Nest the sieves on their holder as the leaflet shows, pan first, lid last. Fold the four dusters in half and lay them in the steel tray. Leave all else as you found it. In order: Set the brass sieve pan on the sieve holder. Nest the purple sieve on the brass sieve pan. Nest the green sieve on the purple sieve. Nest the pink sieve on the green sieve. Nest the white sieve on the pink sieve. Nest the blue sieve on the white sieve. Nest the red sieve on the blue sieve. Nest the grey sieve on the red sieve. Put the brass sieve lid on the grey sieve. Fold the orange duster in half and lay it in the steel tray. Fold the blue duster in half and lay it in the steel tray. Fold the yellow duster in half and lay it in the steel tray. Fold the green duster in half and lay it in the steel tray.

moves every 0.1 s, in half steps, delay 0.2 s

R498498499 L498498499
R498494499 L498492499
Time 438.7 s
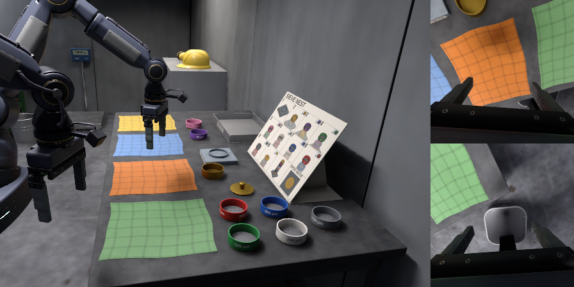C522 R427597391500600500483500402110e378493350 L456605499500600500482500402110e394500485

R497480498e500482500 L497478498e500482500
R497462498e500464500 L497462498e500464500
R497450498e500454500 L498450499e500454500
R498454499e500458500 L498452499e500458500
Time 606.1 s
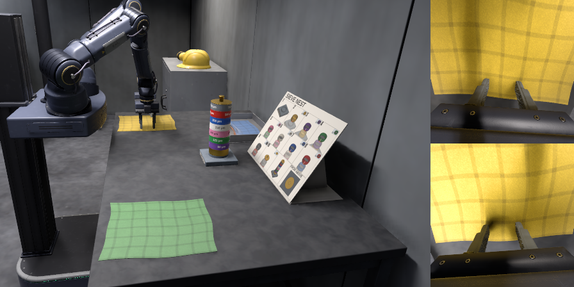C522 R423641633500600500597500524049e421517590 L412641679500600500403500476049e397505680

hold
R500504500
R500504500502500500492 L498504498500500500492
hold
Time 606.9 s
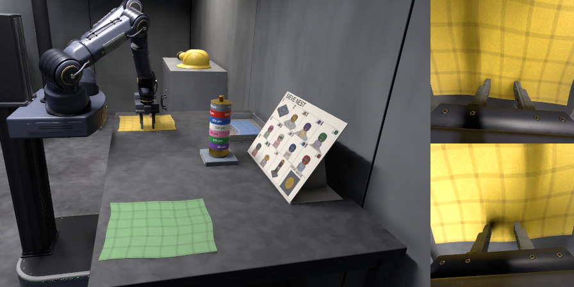C522 R423641633500600500597500524042e421517590 L412641678500600500403500477042e398505680

R497504497500500500492 L498502498500500500492
hold
R498504498500500500492 L498502498500500500492
hold
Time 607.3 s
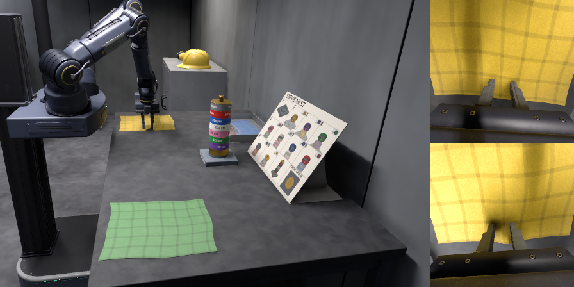C522 R423641633500600500597500524028e421517590 L412641678500600500403500476029e398505679

R498504498500500500492 L498502500500500500492
hold
R498504498500500500494 L498504500500500500494
hold
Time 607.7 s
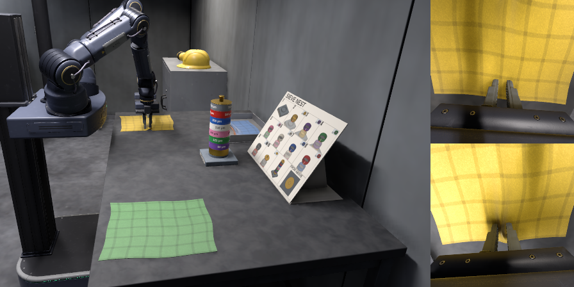C522 R423641633500600500597500524014e421517590 L412641678500600500403500476014e398505679

R498504498500500500497 L497502497500500500497
hold
R498504498500500500497 L498502498500500500497
hold
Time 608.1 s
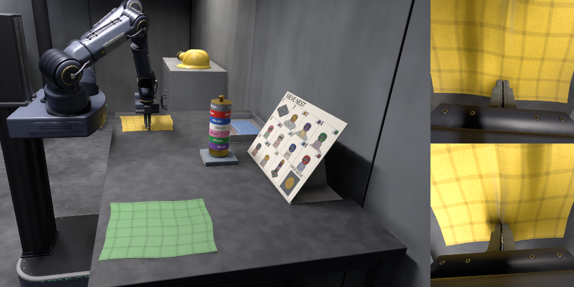C522 R423641633500600500597500524003e421517590 L412641678500600500403500476001e398505679

L498504500
hold
L498502500
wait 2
L498492498
L498486498500500500540
L498488500500500500540
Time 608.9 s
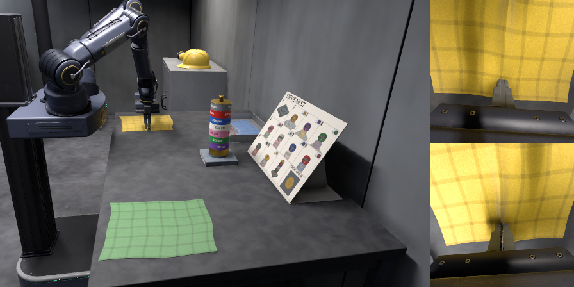C522 R423641633500600500597500524002e421517590 L412641678500600500403500476000e397505679

L498494500500500500540
L498498498500500500540
L498498498500500500540
L498498498500500500540
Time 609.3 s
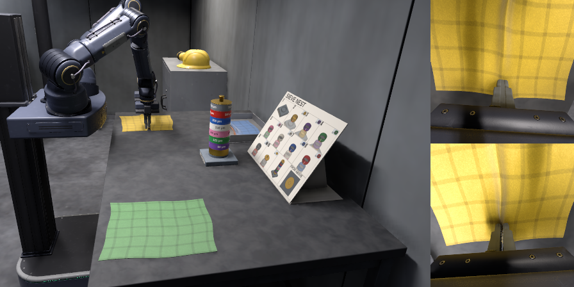C522 R423641633500600500597500524002e421517590 L411639678500600500403500476000e396504680

L498498498500500500540
L500500498500500500540
L500500498500500500540
L498498498500500500528
hold
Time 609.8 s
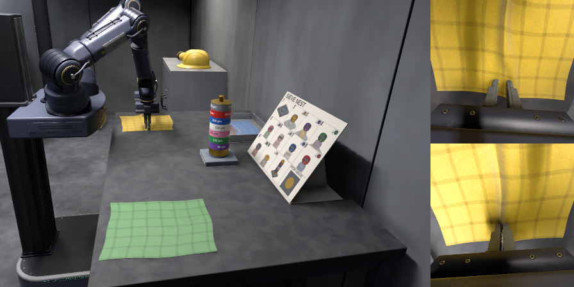C522 R423641633500600500597500524002e421517590 L412639678500600500403500476029e396504680

hold
L498500500
L496504499
L495508497
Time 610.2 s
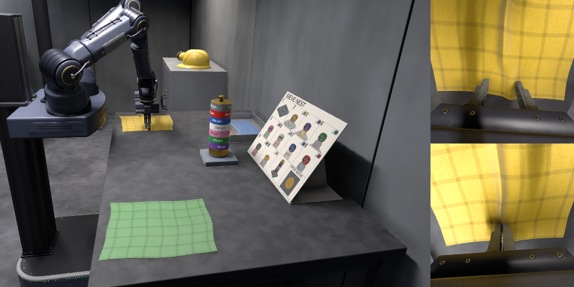C522 R423641633500600500597500524002e421517590 L411639678499600500403499476050e396504680

hold
hold
hold
L498500500
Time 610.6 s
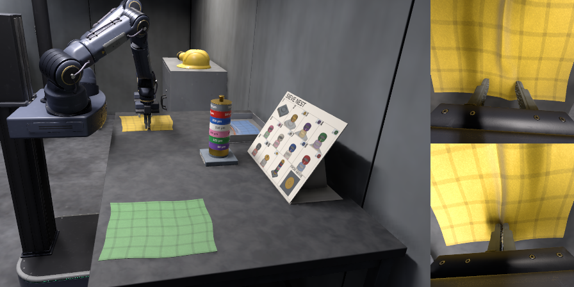C522 R423641633500600500597500524002e421517590 L411641678500600500403499476050e397505680

L498502500
L498504498
L498506498
L498506498
hold
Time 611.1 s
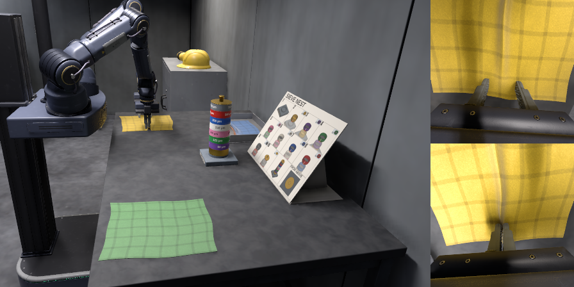C522 R423641633500600500597500524002e421517590 L411641678500600500403500476050e398505680

hold
L498504498
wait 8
L498504498500500500490
L498504498500500500490
L498502498500500500490
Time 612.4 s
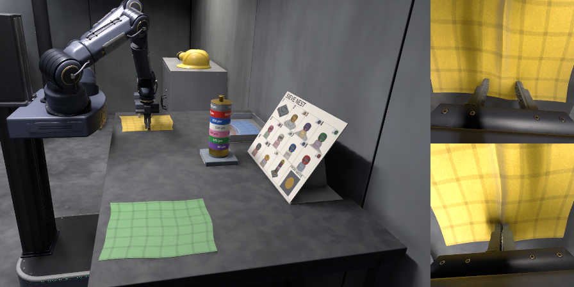C522 R423641633500600500597500524002e421517590 L411641678500600500403500476050e398505679

hold
L498504498500500500493
hold
hold
hold
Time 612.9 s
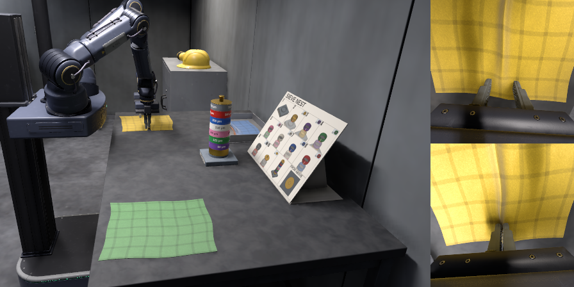C522 R423641633500600500597500524002e421517590 L411641678500600500403500476040e398505679

L498504498500500500490
L498502498500500500490
hold
L497504497
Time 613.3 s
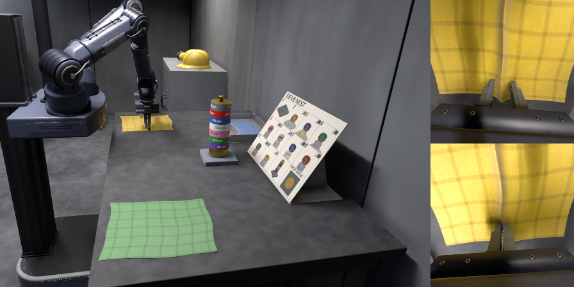C522 R423641633500600500597500524002e421517590 L411641678500600501403500476026e398505679

L497504497500500500490
L498504498500500500490
L498504498500500500490
hold
L498502498498500500490
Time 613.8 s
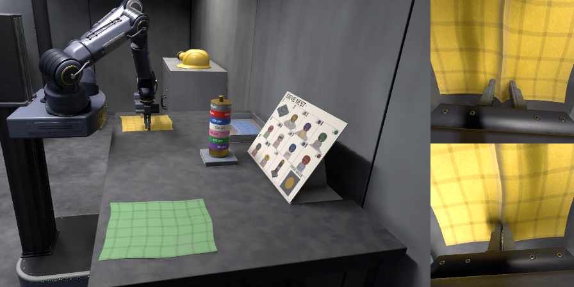C522 R423641633500600500597500524002e421517590 L411641678500600501403500476019e398505679

L498504498498500500492
hold
L496504499500500500495
hold
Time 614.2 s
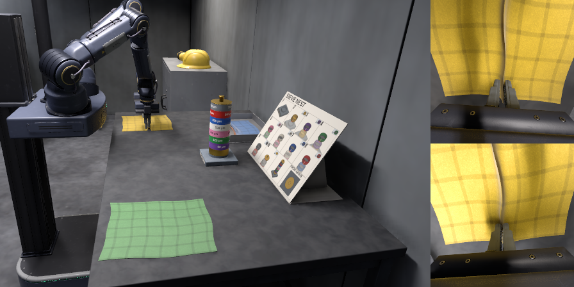C522 R423641633500600500597500524002e421517590 L411641678500600500403500476008e398505680

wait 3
L498504500500500502490
hold
hold
R498496498 L498494500
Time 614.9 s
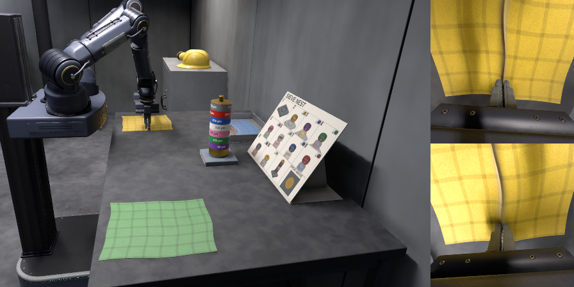C522 R423641633500600500597500524002e421517590 L411641678500600500403500476002e397505680

R499484496 L498484500
R498470498 L498470498
R498458498 L499458496
R498446498 L498446498
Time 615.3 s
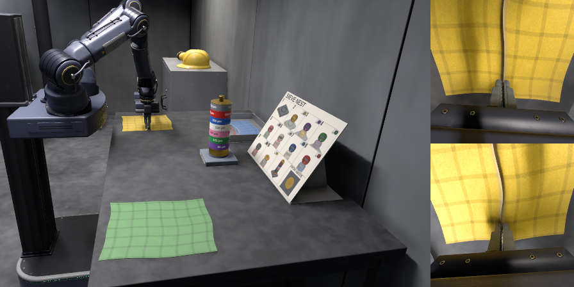C522 R423639633500600500597500524002e421515589 L411639678499600500403499476002e394503680

R498438498 L498438498
R498434498 L498434498
R498436498 L498434498
R498436498 L500434498
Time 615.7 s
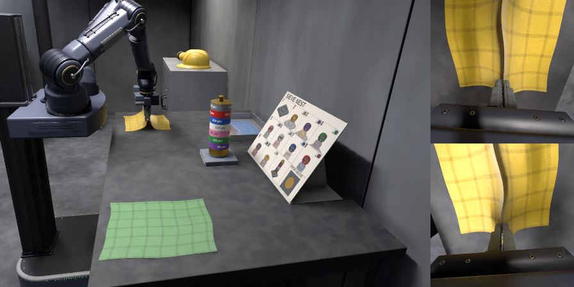C522 R423628633500600500597500524002e419507583 L411628678500600500403500476002e383494680

R496434499 L500434498
R497434497 L500434498500502500500
R497434497500502500500 L500434498
R497434497 L500434498
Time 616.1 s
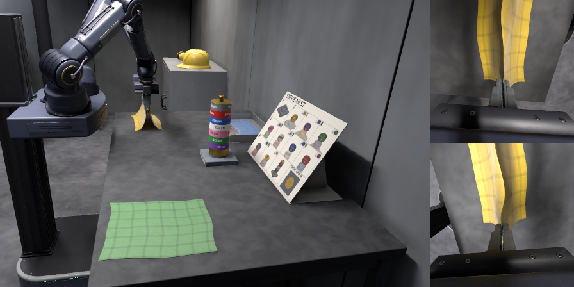C522 R423614633500600500597500524002e417499577 L411614678500600500403500476002e371486677

R498436500 L500436498
R496444499 L500444498502502498500
R497454497 L500452498
R498464498 L500464498
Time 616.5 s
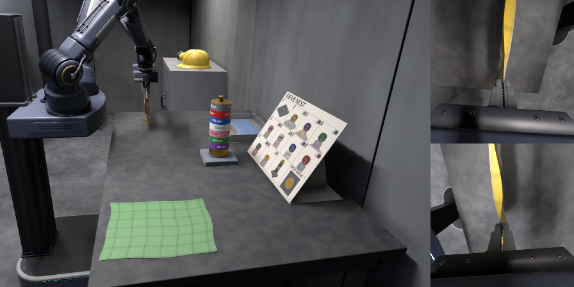C522 R422601633500600500597500523002e414493571 L411601678500600500403500477002e360481673

R498474498500502500500 L500474498
R498486498 L500486498
hold
hold
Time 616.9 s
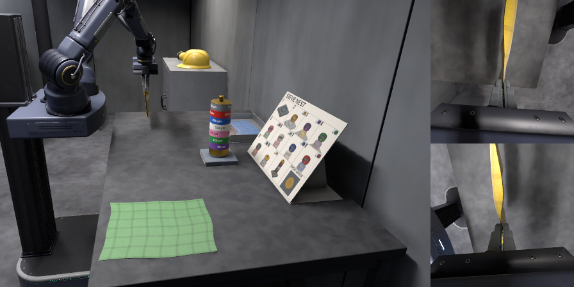C522 R422594633500600500598500522002e413491569 L412594678500600501402501478002e356480671

hold
hold
hold
hold
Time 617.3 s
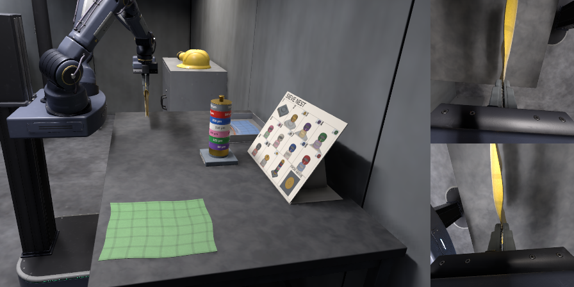C522 R422594633500600500598500522002e413491569 L412594678500600501402501478002e356480671

hold
hold
hold
hold
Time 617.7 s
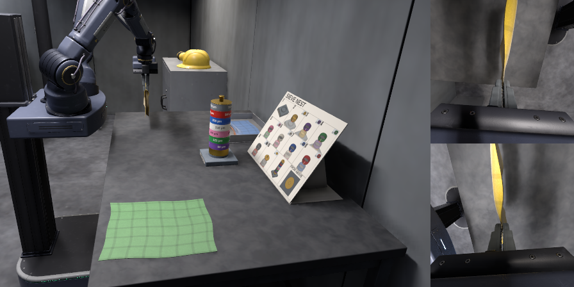C522 R422594633500600500598500522002e413491569 L412594678500600501402501478002e356480671

hold
hold
hold
B503500500
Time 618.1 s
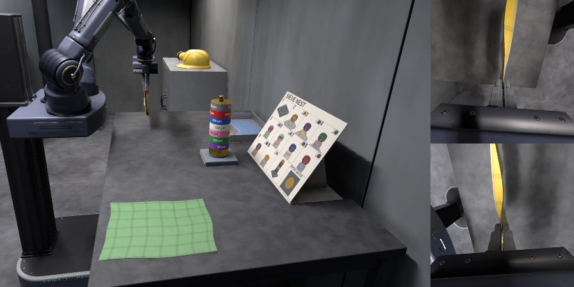C522 R422594633500600500598500522002e413491569 L412594678500600501402501478002e356480671

B513500500
B528499500
R504500499502500500500 B542499500
L504502499500500502500 B553499500
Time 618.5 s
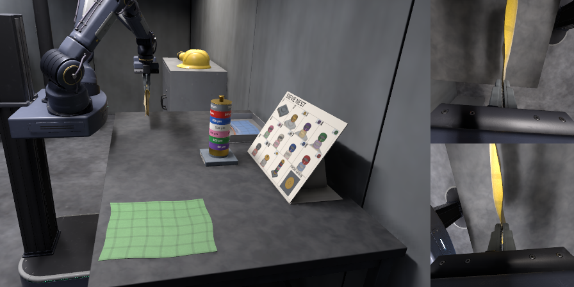C522 R426594634500600500598500522002e418491570 L416593679501600501402501478002e362480672

B558499500
B560499500
B554499500
B547499500
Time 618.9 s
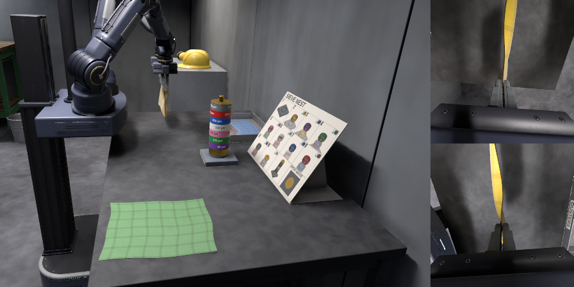C522 R450594639500600501598500522002e441491574 L440594684500600500402500478002e385480677

B532499500
B518500500
L495496497
hold
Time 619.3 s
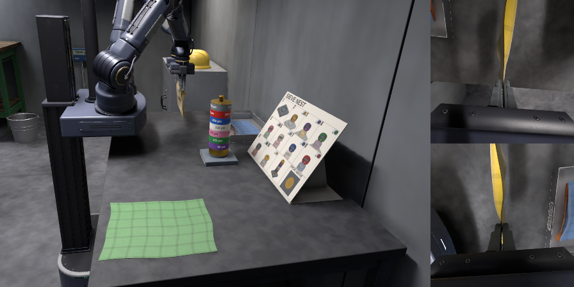C522 R465594642500600501598500522002e455491577 L455594687500600500402500478002e398480680

hold
hold
hold
hold
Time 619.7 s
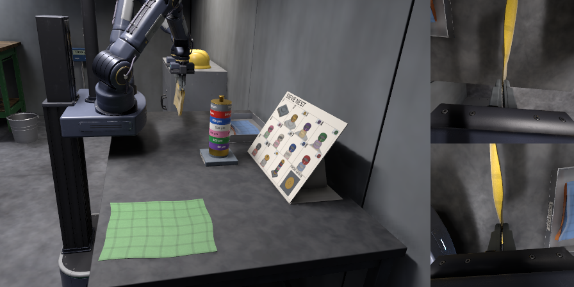C522 R464594642500600501598500522002e455491577 L454594687500600500402500478002e399480680

hold
hold
R505498495 L505498495
R514498491500500498500 L514498491500500498500
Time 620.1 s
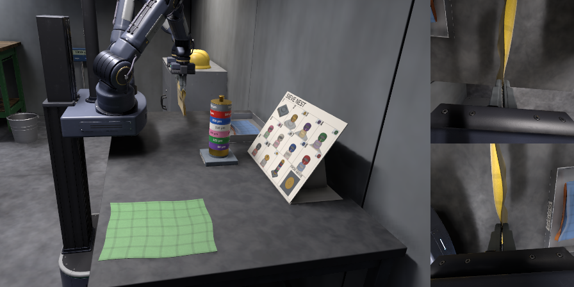C522 R464594642500600501598500522002e455491577 L454594687500600500402500478002e399480680

R525500487501500496500 L523498487501500496500
R530500484501500496500 L530498484501500496500
R539498480501500494500 L539498482501500494500
R548498478502500492500 L548498478502500492500
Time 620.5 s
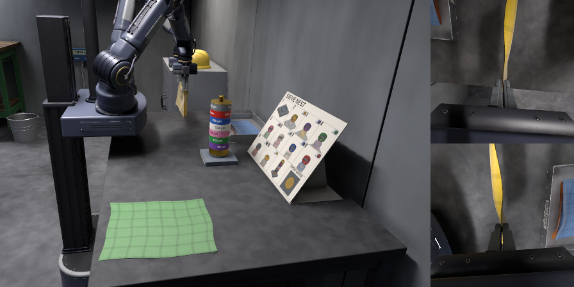C522 R469594640502600501597498522002e456491576 L458594685502600501403502478002e401480680

R557498474502500492500 L557498474502500492500
R562498471502500492500 L564498471502500492500
R566498469502500490500 L566498469502500490500
R568498470502500490500 L567498468502500490500
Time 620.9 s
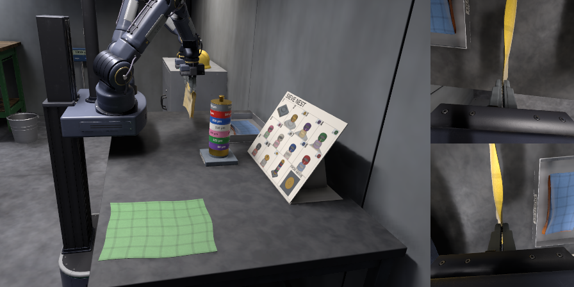C522 R480594635507600502597493522002e459491572 L470594681507600502403507478002e409482681

R566498469502500490500 L566498469502500490500
R566498469502500490500 L566498471502500490500
R566498469502502490500 L566498471502500490500
R564498471502500490500 L566498469502500490500
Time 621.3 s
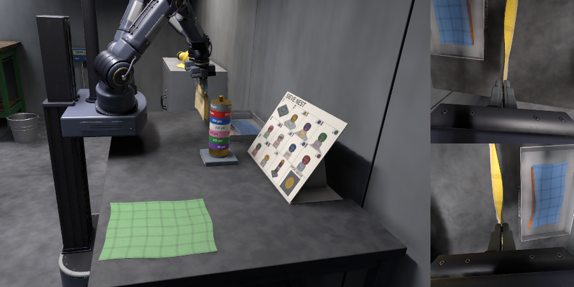C522 R495594629513599503597486522002e461492567 L484594675513599503403513478002e418484679

R566498469502500490500 L566498469502500490500
R566496469502500490500 L564498471502500490500
R568498472502500490500 L566498471502500490500
R567498476502500490500 L569498474502500490500
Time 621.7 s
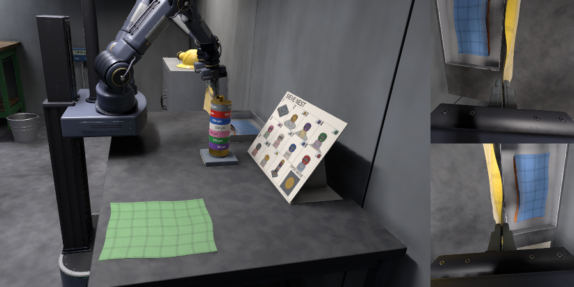C522 R509594623520598505596480522002e464493564 L498594669519598505404520478002e426487677

R568500480502500492500 L570498479502502490500
R569500484502500490500 L569500486502500490500
R572502491502500490500 L571502493502500490500
R572502497502500490500 L572502497502500490500
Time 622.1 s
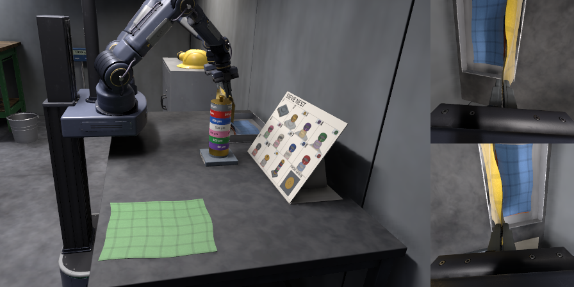C522 R524594619525597506594474521002e469496562 L513594665525597506406526479002e435492674

R571504505502500490500 L569504503502500490500
R568506509502500490500 L568504509502500490500
R567510513502500490500 L567508513502500490500
R569512513502500490500 L568512515502500490500
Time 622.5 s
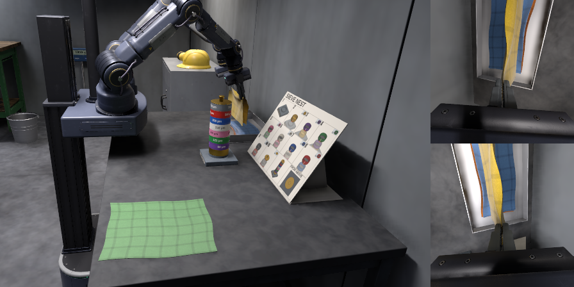C522 R539595620531595507592468521002e474503564 L528595665531595507408532479002e444498672

R566518515502500490500 L566518515502500490500
R564522514502500490500 L564522514502500490500
R557524512502500490500 L557524512502500490500
R547522508502500492500 L547522510502500490500
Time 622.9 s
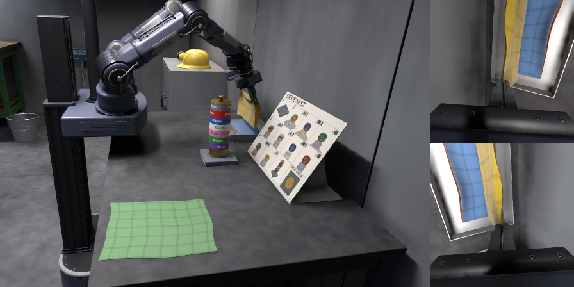C522 R553599623537592508590462521002e480512568 L543599669537593509410538480002e452507671

R537518508502500492500 L537518508502500492500
R529518506 L532518505501500494500
R521514505501500496500 L524514503501500496500
R516510501501502496500 L516510503501500496500
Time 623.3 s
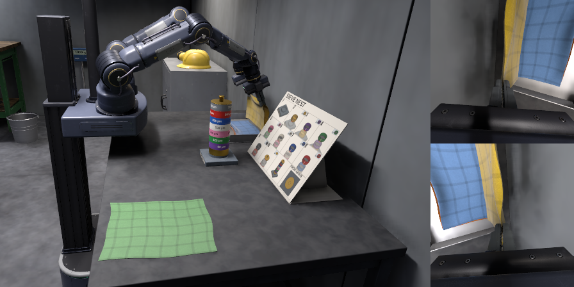C522 R562604625541591509588458520002e483520572 L552604671541591509412542480002e458515671

R508502500 L506502501
R500500500 L500498500
hold
hold
